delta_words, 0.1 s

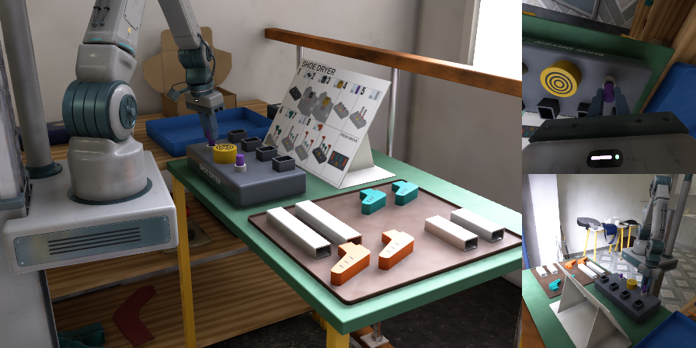R -146 446 1453, 12 99 11, -69 0 72, 19. Base. Camera 560, -1 36 93, 100 2 0

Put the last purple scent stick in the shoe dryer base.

R down 3 near 1 tipaway 0 close 6 B500500500
